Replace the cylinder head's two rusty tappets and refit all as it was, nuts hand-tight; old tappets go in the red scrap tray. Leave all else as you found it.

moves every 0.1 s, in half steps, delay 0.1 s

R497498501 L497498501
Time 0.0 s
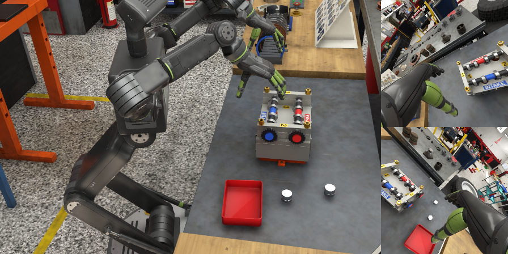C535 R535669527499600500600501500096t515488623i521606624m504606625r487607622l472604602e451637482 L552680622500600500400500500096t515512623i521394624m504394625r487393622l472396602e510656693

Lm500502500
Li498500500m500519499r500511501l500502501
Li496500500m500544485r500542494l502524507
Li495500500m501555462r502563467l506554496
Lm502541456r503551448l507561468
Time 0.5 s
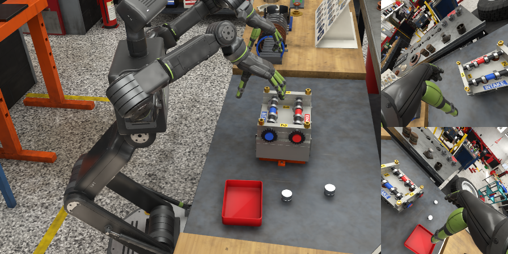C535 R535669527499600500600501500096t515488623i521606624m504606625r487607622l472604602e451637482 L552680622500600500400500500081t515512623i517394624m504439609r488437613l474423609e510656693

Li498500500m502518469l505539455
Lm501504487l501511465
Lm500501494l500499484
Lm500500495r500499495l500499494
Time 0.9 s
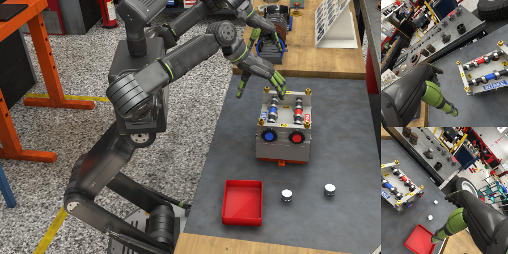C535 R535669527499600500600501500096t515488623i521606624m504606625r487607622l472604602e451637482 L552680622500600500400500500072t515512623i515395624m506456578r490461571l478461563e510656693

Rm500498500 Lm500500497l501500497
Ri498500500m500481499r500489501l500498501
Ri496500500m500456485r500458494l502476507
Ri495500500m502445462r502437467l506446496
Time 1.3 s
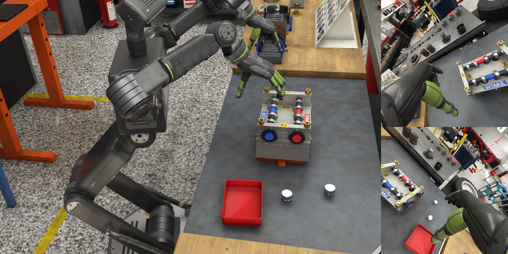C535 R535669527499600500600501500092t515488623i519606624m504584623r487590622l472598605e451637482 L552680622500600500400500500072t515512623i515394624m506456575r490460566l479461560e510656693

Rm502459456r503449447l507439468
Ri498500500m502482469r502477457l505461455
Rl501489465
Rm500499494r500500496l500500486
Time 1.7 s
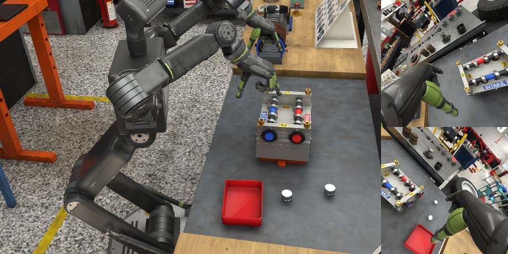C535 R535669527499600500600501500071t515488623i516605624m506543579r490540571l479538566e451637482 L552680622500600500400500500072t515512623i515394624m506456575r490460566l479461560e510656693

Rm500500495r500500498l500502495
R497492503r500500498l500501497 L497494503
R497480503r500500498e500484500 L497482503e499484502
R497466503r500500498l501500498e500466500 L499466504e500468500
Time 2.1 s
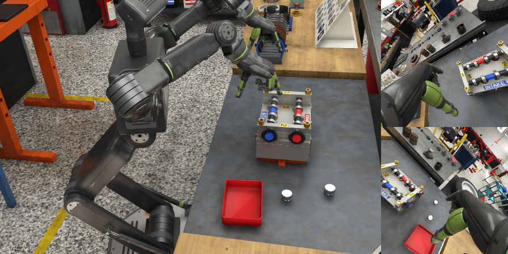C535 R535668527499600500600501500072t515488623i515605624m506544574r490540569l478539561e451635482 L551679622500600500400500500072t515512623i515394624m506456575r490460566l479461560e510655693

R499454502r500500498e500456500 L499452502e500456500
R499446502e501452503 L497446501e499452497
R497446501r500501499e499454502 L497446501e499452497
R497454503r500501499e500458500 L497454501e500458500
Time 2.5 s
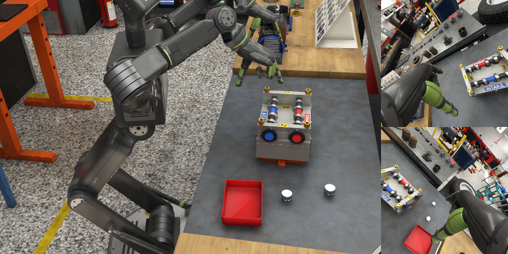C535 R535657527499600500600501500072t515488623i515605624m506543574r490540567l479539560e451625483 L552668622500600500400500500072t515512623i515394624m506456575r490460566l479461560e509645693

R497458503e500460500 L497460501e500460500
R497458503e500460500 L497460501e500462500
R497458503e500460500 L497458503e500462500
R497458501e500460500 L497458503e500462500
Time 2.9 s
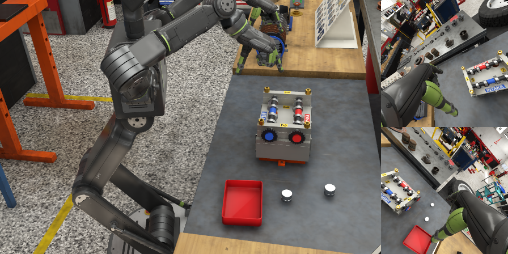C535 R535648527499600500600501500072t515488623i515605624m506543574r490540566l479539560e451617483 L552659622500600500400500500072t515512623i515394624m506456575r490460566l479461560e509636693

R497460501e500462500 L497462503e499462502
R497468503e501464498 L497468501e501466503
R497482503e501476496 L497482501e501476503
hold
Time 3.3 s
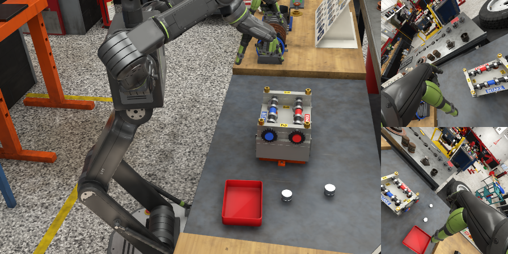C535 R535642528499600500600501500072t515488623i515605624m506543574r490540566l479539560e450610482 L552653622500600500400500500072t515512623i515394624m506456575r490460566l479461560e509629693

hold
hold
hold
hold
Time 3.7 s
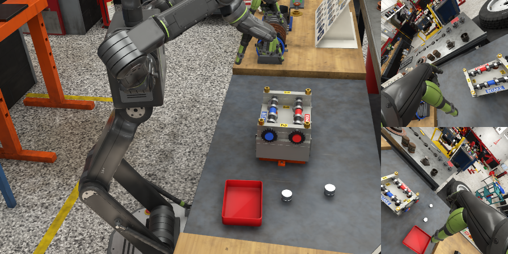C535 R535642527499600500600501500072t515488623i515605624m506543574r490540566l479539560e450610482 L552653622500600500400500500072t515512623i515394624m506456575r490460566l479461560e509629693

B500503493
B501510477
B502519459
B503525446
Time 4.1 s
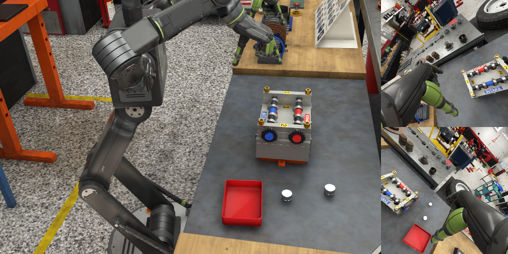C535 R530642524499600501600501493072t515488623i515605624m506543574r490540566l479539560e443609486 L553653617500600500400500506072t515512623i515394624m506456575r490460566l479461560e516629693

B503527443
B503524447
B502518461
B501509480
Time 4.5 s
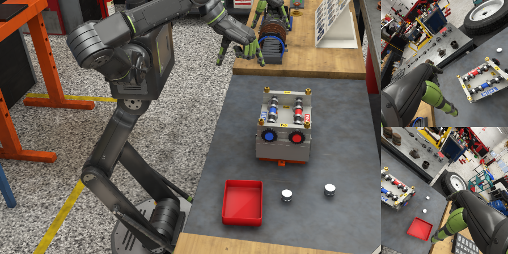C535 R520642524499600500598501478072t515488623i515605624m506543574r490540566l479539560e427610496 L556653612500600499402500521072t515512623i515394624m506456575r490460566l479461560e530629689

hold
hold
hold
hold
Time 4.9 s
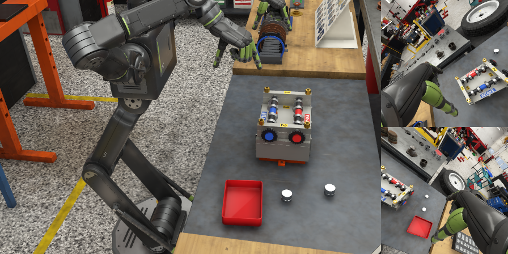C535 R519642521499600501597501477072t515488623i515605624m506543574r490540566l479539560e427610496 L556653609500600500402500522072t515512623i515394624m506456575r490460566l479461560e531629689

hold
hold
hold
hold
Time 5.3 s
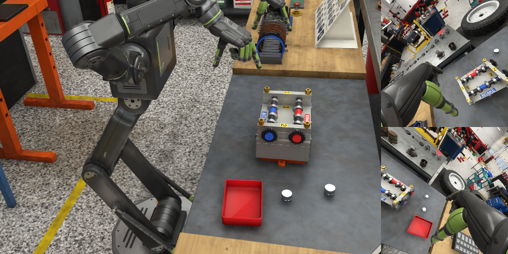C535 R519642522499600500597501478072t515488623i515605624m506543574r490540566l479539560e427610496 L556653610500600500402500522072t515512623i515394624m506456575r490460566l479461560e531629689

hold
hold
R499498504
R498498510507502498500
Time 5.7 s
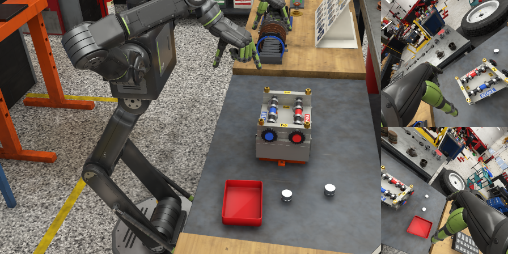C535 R519642522499600500597501477072t515488623i515605624m506543574r490540566l479539560e427610496 L556653610500600500402500522072t515512623i515394624m506456575r490460566l479461560e531629689

R498498516517504496500
R499496523529506492500e490514492
R501494530540510490500e487516490
R501490537551512490500e484524485
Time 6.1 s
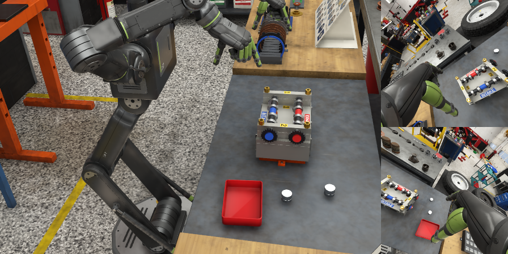C535 R520642527504598520596501473072t515488623i515605624m506543574r490540566l479539560e425613495 L556653610500600500402500522072t515512623i515394624m506456575r490460566l479461560e531629689

R500482545563516488500e483532483
R502472550573518490500e482540480
R502458550587520491500e483546478
R502442546599520494500e482554476
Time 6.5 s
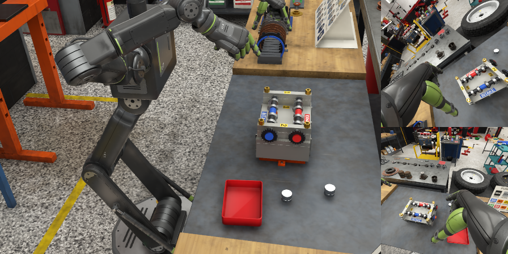C535 R521635538517573566592512463072t515488623i515605624m506543574r490540566l479539560e421621490 L556653610500600500402500522072t515512623i515394624m506456575r490460566l479461560e531629689

R500426539608520497500e484560475
R499416525619518503500e489566474
R499406508629516510500e492570476
R499402487637512517500e502576477
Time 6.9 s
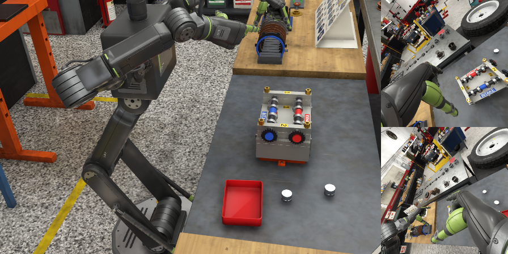C535 R522615545529498596586544475072t515488623i515605624m506543574r490540566l479539560e418634485 L556653610500600500402500522072t515512623i515394624m506456575r490460566l479461560e531629689

R499406463645504524500e508580480
R505422442649496530500e518584481
R514446426653486538500e526584482
R526474418657478544500e535584488
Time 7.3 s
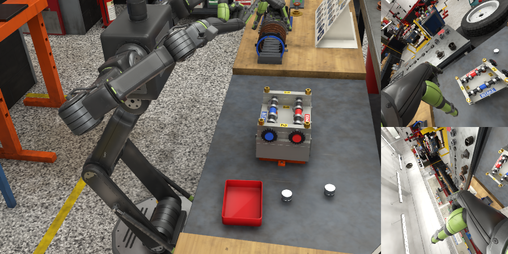C535 R524595531540420545572558539072t515488623i515605624m506543574r490540566l479539560e421652481 L556653610500600500402500522072t515512623i515394624m506456575r490460566l479461560e531629689

R536500424656468550500
R542518441650460550500
R540520468639454546500
R542522497630450546500
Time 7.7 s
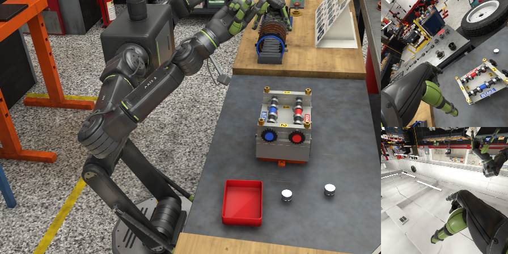C535 R534598514570435471538500592072t515488623i515605624m506543574r490540566l479539560e432667480 L556653610500600500402500522072t515512623i515394624m506456575r490460566l479461560e531629689

R543526532619446548500
R553546563609444556500e590524511
R576586579600450569500e595524516
R592622588583462578500e603528527
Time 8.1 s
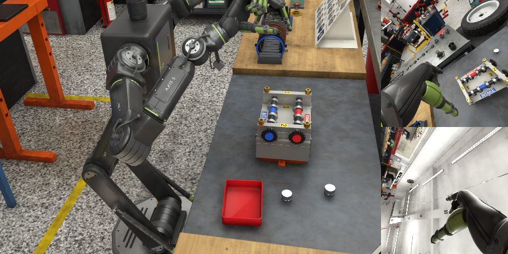C535 R548612525597500475519437575072t515488623i515606624m506543574r490540566l479539560e451674482 L556653610500600500402500522072t515512623i515394624m506456575r490460566l479461560e531629689

R586642600565474581500e602528536
R559644602550484582500e582514532
R527646596539490582500e563500527
R498636581530498578500e543492517
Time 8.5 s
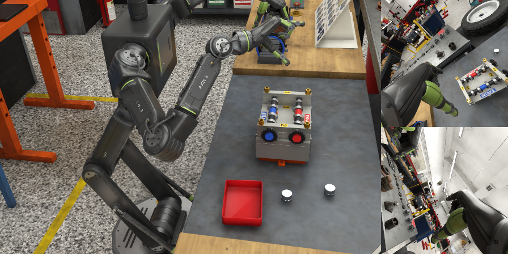C535 R561646547579561500552432552072t515488623i515606624m506543574r490540566l479539560e469678489 L557653610500600500402500522072t515512623i515394624m506456575r490460566l479461560e531629689

R478626567522504575500e538490517
R469610552514510570500e535486514
R464600542508512563500e533486515
R464584533502514555500e529488513
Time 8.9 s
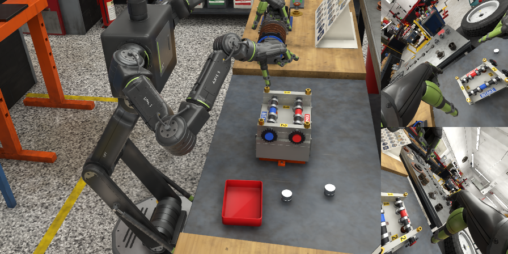C535 R554673559538592506583463541072t515488623i515606624m506543574r490540566l479539560e476675492 L556653610500600500402500522072t515512623i515394624m506456575r490460566l479461560e531629689

R462570526501514548500e526488515
R463556518497512540500e519488507
R466544510497512531500e516490508
R472532506495510524500e515494510
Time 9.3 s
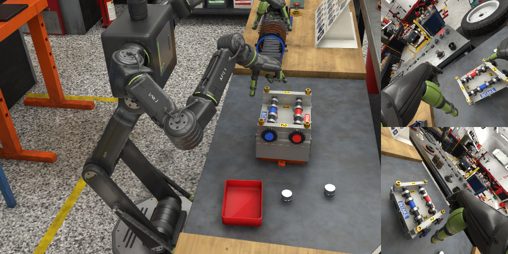C535 R545687563509600503594490533072t515488623i515606624m506543574r490540566l479539560e481673495 L556653610500600500402500522072t515512623i515394624m506456575r490460566l479461560e531629689

R479522505495508517500e513494510
R486512503498504512500
hold
hold
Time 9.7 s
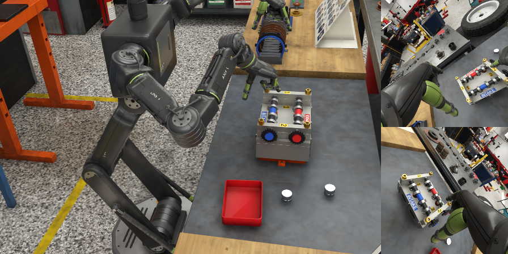C535 R542690563500600500596500529072t515488623i515606624m506543574r490540566l479539560e482672496 L556653610500600500402500522072t515512623i515394624m506456575r490460566l479461560e531629689

hold
R497498501
hold
R497498503
R497496503
R497496501
hold
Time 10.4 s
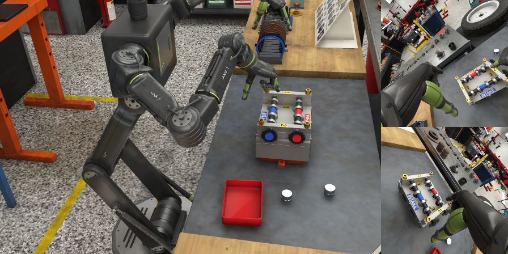C535 R542690563500600500596500529072t515488623i515606624m506543574r490540566l479539560e482672496 L556653610500600500402500522072t515512623i515394624m506456575r490460566l479461560e531629689

hold
R497504501t500506502i500494502 L511516500500506500500t500494502i500506502
R497510501t500512501i500489501 L524538499500516500500t500488501i500511501
R497516501i500488501 L541566499500534500500i500512501
R499520502t500511500i500489500 L552582499498552499500t500489500i500511500
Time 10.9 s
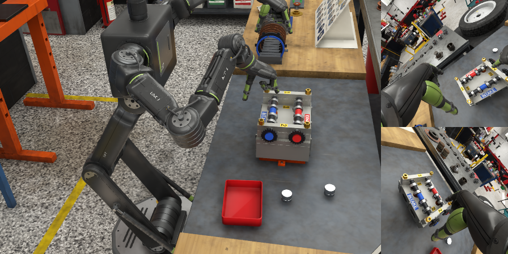C535 R541692563500600500596500529058t515496625i515596626m506543574r490540566l479539560e481673495 L560659610500600500405500530059t515504625i515404626m506456575r490460566l479461560e532635692

R499526504t500511500i500488500 L556586498498572499500t500489500i500512500
R497532503t500512500i500488500 L555580498498584499500t500488500i500512500
R496536500498502499500t500512500i500489500 L548574497498588499500t500488500i500511500e505566510
R496536499t500511500i500488500 L544566498499588497500t500489500i500512500e507554494
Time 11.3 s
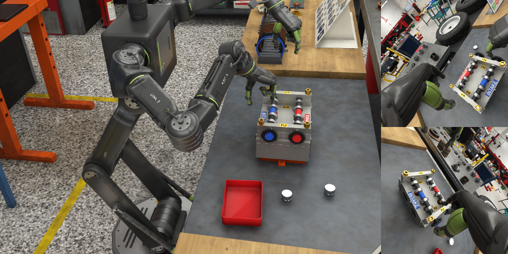C535 R541698563500600500596500529038t515510625i516582625m506543574r490540566l479539560e480677495 L572677609499600501434499575038t515490625i516418625m506456575r490460566l479461560e534651697

R496532499t500510500i500488500 L545566496497586497500t500490500i500512500
R496530499t500509500i500495500 L545572496498584499500t500491500i500505500
R497526501t500508500i500495500 L549580495498574499500t500492500i500505500
R497524501t501508498i501489497r500500499l500500499 L552586494499564497500t501492498i501511497m500500499r500500499l500500499
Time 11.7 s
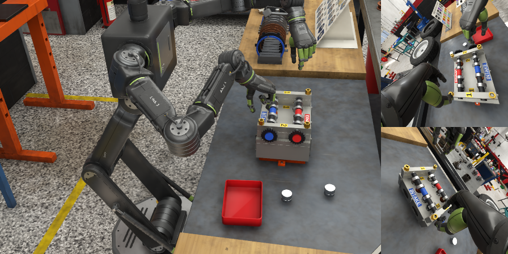C535 R541705563500600500596500529020t515522625i516571626m506543574r490540566l479539560e478680495 L582692608499600500491500600021t515478625i516429626m506456575r490460566l479461560e537662687

R497516501t500500499i499498500l500499500 L542576497499546497500t500500499i500502500m500500499
R497512501t501510498i501490498l500500499 L526556499501528498500t501490498i501510498
Rt499497501i499504501l500500501 L512532502501512498500t499503501i499496501m500500501
Rt500508499i501491498m500500499l501500500 Lt500492499i500508498m500500499
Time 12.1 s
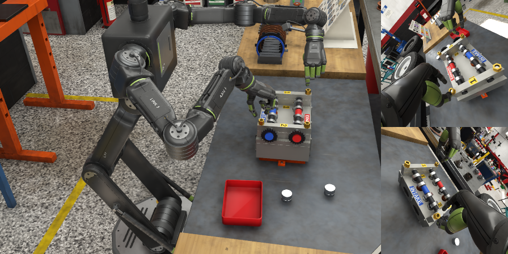C535 R541709563500600500596500529009t516529623i516563624m506543574r490540566l479539559e477682495 L590708607499600500520501598009t516471623i516438624m506456574r490460566l479461559e539668675

R497498501t499496501i499505501m500500501l500500501 L499500504501500498500t499504501i499495501m500500501l500500501
Li499496501
Rm500500501 Lm500500501
L497496501
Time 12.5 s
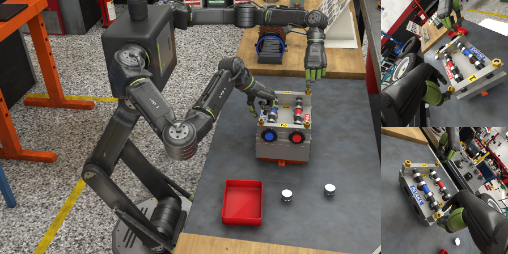C535 R541709563500600500596500529012t515527624i516566625m506543575r490540566l478539560e477682495 L591708608500600500521500598013t515473624i515434625m506456575r490460566l479461560e539668675

R499502502 L497500501
R500514500499498502500 L497514501501502498500r500500501
R500526500r500500501 L500526500501504498500
R500528500 L500528500500504500500
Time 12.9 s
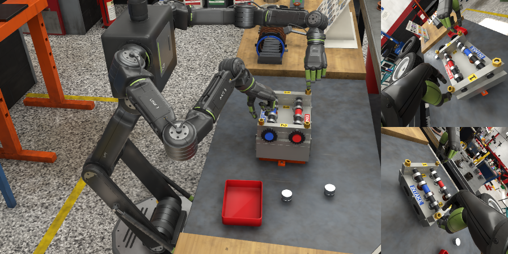C535 R541712563499600500596501529014t515526624i515567625m506543575r490540566l478539560e476683495 L591710608501600500522500598015t515474624i515433625m506456575r490460566l479461560e539669674

R497524501t500505500i500496500 L497522501t500495500i500505500
R497514501 L496514500
R497506501501494498500t500505500i500495500 L496506500498494499500t500495500i500505500e500500504
R497500501501478498500t500501500i500499500 L497500501498476499500i500502500
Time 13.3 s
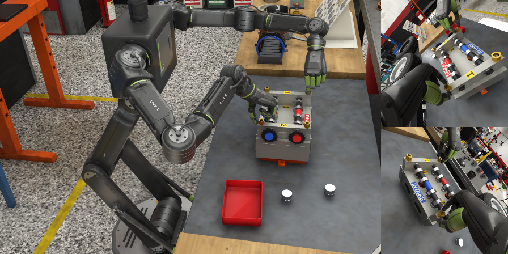C535 R542716563499600500595501530008t515530624i516564625m506543575r490540566l478539560e475685495 L591715607500600500522500597008t515470624i515437626m506457575r490460566l479461560e539671674

R497498501500460500500t502516495i503483494m500500498r500500498l501500498 L497496503500460500500t501486496i502515495m500500498r500500498l500499498
R497498501502450501500t504532486i506468485m500500497r500500497l501500497 L497498503500450500500t503474490i505527489m500500497r500500497l501500497
R497496501502444501500t505538479i508461477m500500497 L497498501500444500500t504472488i506529486m500500497l501500497
R497496501500440500500t504535482i507464480m500500497r500500497l501500497 L497496501500438500500t504475490i505526488m500500497r500500497l501500497
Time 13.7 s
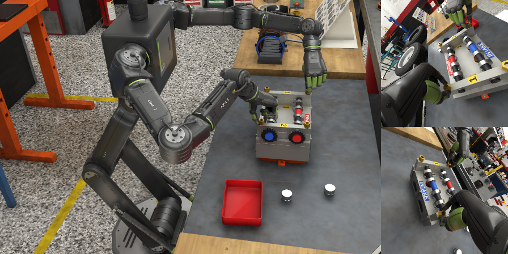C535 R542717563499600500582500557002t516535623i516561625m506543572r490540564l479539558e473683493 L591715607500600500492500600003t514467624i516441625m506456572r490460564l479461558e537671684

R497496501500436500500t504533483i507465481m500500497r500500497 L497496503498434499500t503478491i504523490m500500497r500500497e490486541
R497496501500434500500t504531485i507467483m500500497l501500498 L497496503498428499500t503481493i503520492m500500497r500500497l500500498
R497496501500434500500t503526488i505471486m500500497r500500497l500500498 L496498500500424500500t503485495i501516494m500500497r500500497l500500498e495504513
R497496501500430500500t502521491i504476489m500500497l500500498 L494498500500418500500t504490497i501512496m500500497l500500498e496536494
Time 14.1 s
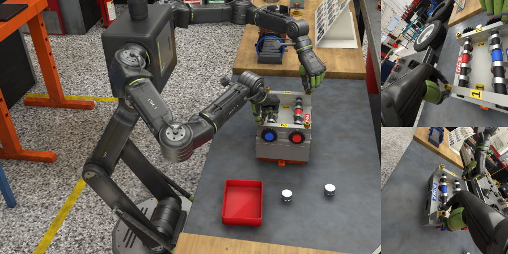C535 R542717563499600500548500588002t515535623i516561625m506544569r490540561l479539555e476682495 L591715607501600500445501584003t514466624i515440625m506456569r491460561l479461555e535669691

R497496501500424500500t502517493i503480492m500500497r500501497l500500498 L496498500499408502500t503492498i501509497m500500497r500500497l500499498e496560471
R496496500500416500500t503514496i500483494m500500497r500501497l500501498 L497498501499398502500t503495499i501507498m500500497l500499498
R496496499501410498500t505513496i499484494m500500497 L496498499500388500500t502496499i500506498r499499499
R498496499501408498500t504511497i502487496 L496498499500386500500t502496499i501505499m500499499
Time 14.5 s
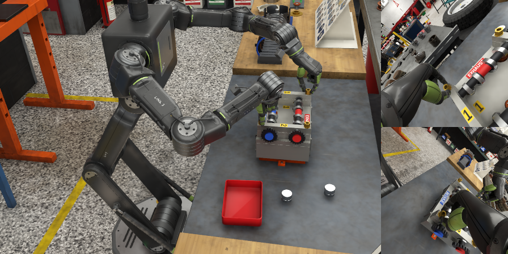C535 R542717563499600500491500600003t514534623i515561625m506544565r490541558l479540552e487682502 L591715608501600499404501528005t515467624i515440625m506456565r491460558l479460552e536678683

R498496499500432500500t500505498i501495498m500500501r500500501 L496498499500406500500t500498500i500502500m500500501r500499500
R498496499500468500500t498500500i500501500l500499501 L496498499502440501500t499500500i500499500r501501500l500500501
R496498499498528499500t498498500i501503500e485500483 L496498499502510501500t500502500i500497500
R496498500498586499500t499495500i501504500 L496498500502578501500t501504499i500495499
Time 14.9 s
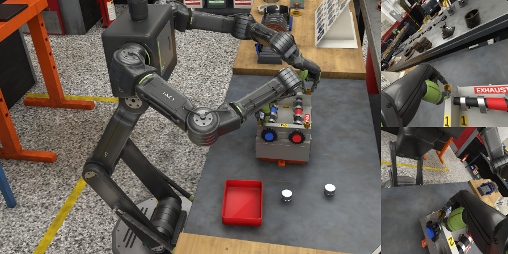C535 R542717563500600501456499590005t514533624i515563625m506544565r490541558l478540553e491681506 L591715607502600499403501474007t514469624i515438626m507456565r491460558l479460553e537679674

R496498500498612499500 L496498505502610501500t501505500i499494500m500501503r500500502l500500502
R497498501500616500500 L496498505502616501500m500502504r499499505e488488570
R499498502501608498500t500497500m500500501r500500501l501500501 L499498504500608500500m500502504l501502503
R499498502501596498500t500498500i499499500m500500502r500500502 L501498503498596499500m500501503r500500503l501502503
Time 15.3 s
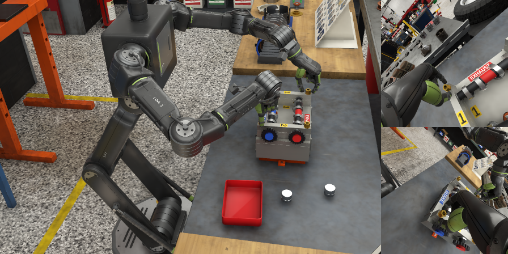C535 R541717563499600499533501595011t513529624i516567625m506544566r490541558l478539553e476682495 L591715607501600501413500549014t515474624i515432626m507458569r490460561l478460555e534677688

R499498504501588498500m500500503l500500502e473518492 L499498502497590501500m500500502r500500502l501501503
R497498503502588501500t501499500i499500500r500500504e487556516 L501498503499590502500m500500502r500500502l500500502
R497498503500588500500t502499501i500501500m500500502r500500504l500500502e501578537 L500496500500588500500r500500502
R499498502500590500500t502503501i500496500m500500506r500500505l500500505e517566545 L498498499500588500500t500495500i500506500m499498503r500500502l500500502
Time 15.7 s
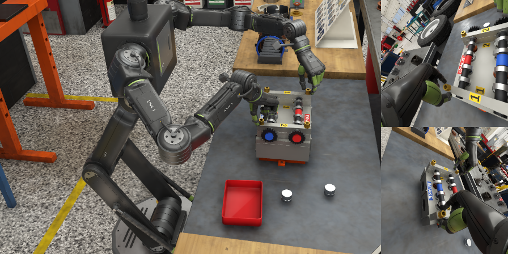C535 R541716563499600500584501555013t514527624i515566625m506544568r491540562l478539555e473691497 L591715608500600500463500593014t515474624i515432626m507459571r490460564l479461558e535676686

R499498502500588500500 L499496502498588499500
R497498501498586499500t501505500 L499498502499586497500t500495500i501507500m500498502
R497498501497576501500t501507498i501494498 L497500501501576498500t501500500i500503499
R497498501497562501500t502523491i504478491m500500498r500500498l501500498 L497498501501560498500t501490497i502513496m500500499r500500499l500499499
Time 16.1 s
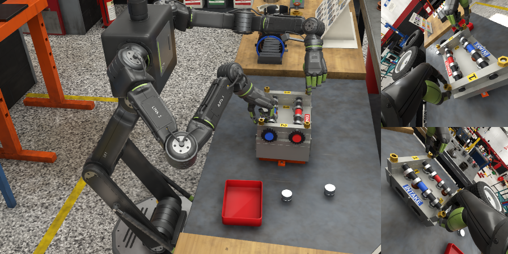C535 R541716563500600501600500494007t515531624i516563625m506543574r490541566l478539560e480698506 L591715607500600499525500597008t515469624i515437626m506457574r490460566l479462560e539673669

R497498501497522501500t504536482i507464481m500500497r500500497 L497498501500522500500t502478492i504523490m500500497r500500497l500500498
R497498501498476499500t507544473i509458472m500500497l501500497 L497498503500476500500t503470487i506531485l501500497
R497498501500446500500t508546470i509456468m500500497r499500497l501500497 L496496505501446498500t504467484i507532482m500500497r500500497l501500497
R497496501500436500500t507544473i509458472m500500497r499500497 L496496505501436498500i507532483m500500497r500500497e490520580
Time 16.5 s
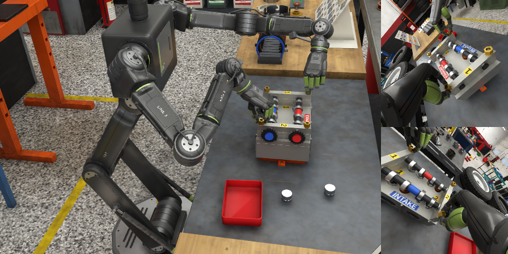C535 R541717563500600500599500489001t515535623i516560624m507544571r491540563l479539557e479698505 L591715607500600500529500596003t515466623i516441625m506456571r490460563l479461557e538674672

R498498499500426500500t507539477i509460475m500500497r500500497l500500498 L497496503500428500500t505470486i506531484m500500497l500500497
R500498500500418500500t506535481i508463479m500500497r500501497l500500498 L497496503500418500500t505473488i506528486m500500497r500500497
R500498500502412501500t504530486i506468484m500500497l500500498e482458465 L495496502498412499500t504478491i504524490m500500497l500499498
R497498501502410501500t503527488i505471487m500500497r500501497l500501498e495434464 L494496500498410499500t504482493i503520492m500500497r500499497l500499498e487514540
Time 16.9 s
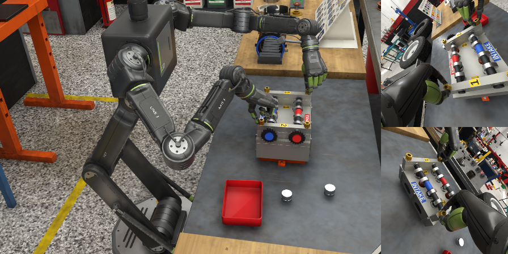C535 R541717563499600499590501544002t516535623i516560624m507544567r490541559l479539554e473692497 L591715607501600501474499597003t514466623i516440625m506456568r491460560l479461554e535676687

R498498499502412501500t503524490i505474489m500500497l500501498e510432474 L494496500498410499500t504486495i502517494m500500497e486538509
R498498499502410501500t502520492i503478491r500501498 L494496500498408499500t505490498i501513496m500500497r499499498l500499498
R498498499502404501500t502517494i502481493m500501498l500501499 L496496499498404499500t504493498i502511496r499499498e499524474
R498498499502400501500t501516495i503483494r499501499l500501499 L496496499500400500500i502510497m500499498l500499499
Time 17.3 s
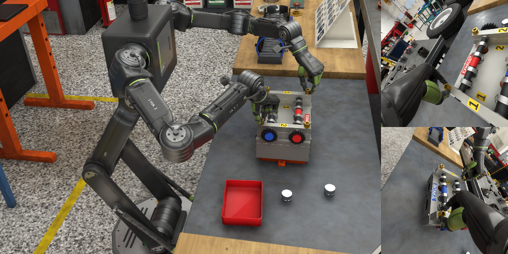C535 R542716563499600500544501590002t516535623i515561625m507544564r490542557l478540552e477683496 L591715608501600500420501560004t515466624i515439625m507456564r490459557l479460552e533682687

R498498499501392498500t501515495r499501499l500501499 L497496497500390500500t502495499i501508498r500499499l500499499
R498498499501388498500t501511497i502487496 L497496497500388500500t502496499i501506498
R498498499500410500500t500504499i500496499r501500500 L497496497501410498500t500498500i500502500m500500501
R498498499500448500500t500499500i500501500l500499501 L497496497501448498500t500500499i500499500m500501501r500501500l500501501
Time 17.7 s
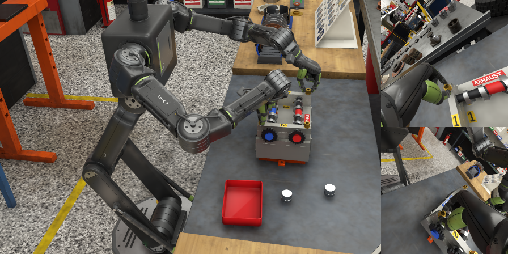C535 R542716563500600501468499595004t516534624i515561625m507545563r490543556l478542551e491682507 L591715608500600499401500487006t515468624i516439625m507455563r490458556l478458551e535684672

R496500500498520499500t500497500i500503500 L496496499501518498500t500502500i499497500e501494513
R496500500498584499500t500495500i500504500e446508451 L496498499501582498500t501504500i500495500
R496498500498612499500 L497498503500610500500i500496500
R497496501501614498500 L497496503500614500500t500503500i500497500m500500502r500500502l501500501
